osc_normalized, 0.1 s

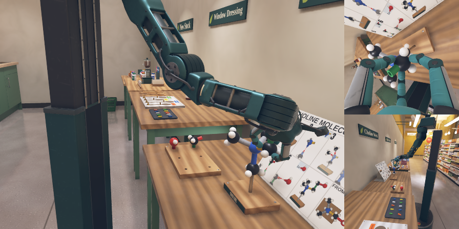R 521 -77 219, -2 63 -78, -63 -61 -48, 38, tips 0 -25 152, 24 14 152, -24 14 152. Base. Camera 364 -790 489, -18 95 -26, 98 19 2

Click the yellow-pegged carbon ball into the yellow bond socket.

[-0.002, -0.030, 0.036, 0.000, 0.000, 0.000, 0.47, 0.000, -0.009, 0.004, 0.006, 0.010, 0.003, -0.005, 0.009, 0.002, 0.000, 0.000, 0.000]
